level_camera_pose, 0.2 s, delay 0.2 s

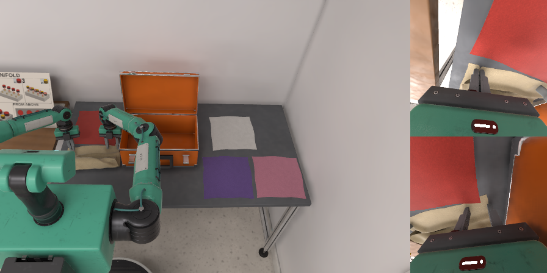R -394 1313 989, 1 95 -30, 100 0 3, 42. L -599 1313 964, 8 95 -31, 96 0 26, 2. Base. Camera 1329, 6 77 64, 100 -8 0
R402828497501595470600500503042 L350828491508595469596500526002 B500500500

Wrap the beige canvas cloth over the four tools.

R401827497500595470600500503041 L350829491509595469596500527005
